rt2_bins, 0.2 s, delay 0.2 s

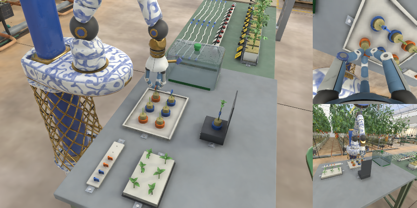R 364 45 85, 0 0 -100, 9 -100 0, 3, tips 0 -10 147, 8 5 146, -8 4 146. Base. Camera 726 -745 719, -32 69 -65, 90 43 3

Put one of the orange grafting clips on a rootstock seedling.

0 128 128 128 128 128 128 241 128 126 128 131 129 129 125 129 129 128 128 128
